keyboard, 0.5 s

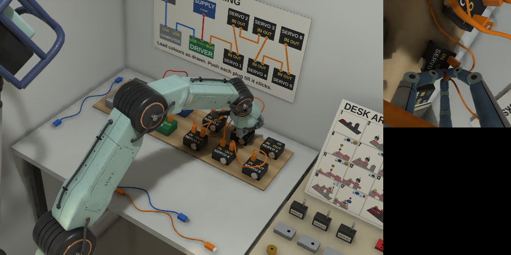R 246 1087 1331, 29 83 48, 48 -55 68, 12, tips 0 -16 143, 11 0 145, -14 1 145. Base. Camera 1152, 3 64 77, 100 -5 0

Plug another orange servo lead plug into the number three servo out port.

> a5 r7 s12 z16 index 3 7 1 middle 2 2 0
